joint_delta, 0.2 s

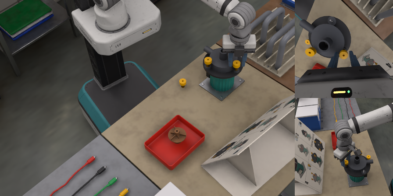R joints -16 44 59 0 78 -127, 707 187 168, 0 0 -100, 60 80 0, 35. Torso joints 462. Camera 1514 -575 1368, -56 27 -78, 53 84 -9

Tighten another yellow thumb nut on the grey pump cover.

R500500500500499212500
